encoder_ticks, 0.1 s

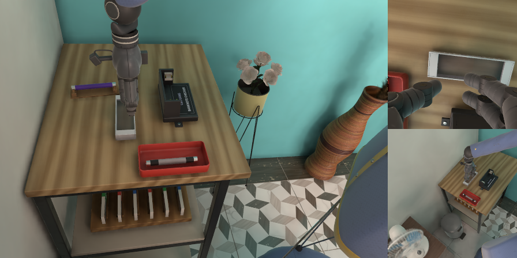R joints 125 -2 -128 93 -50 34 -132, 752 151 90, -2 0 -100, 73 -69 -1, 32, tips 0 -28 177, 15 27 178, -15 27 178. Torso joints 554. Base. Camera 297 619 616, 34 -64 -69, -83 -55 10
3471,2031,597,3102,1478,2435,540,32,0,-28,177,15,27,178,-15,27,178,554,0,0,2048

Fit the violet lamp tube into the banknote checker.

3459,2015,553,3015,1484,2473,470,32,0,-28,177,15,27,178,-15,27,178,554,0,0,2048
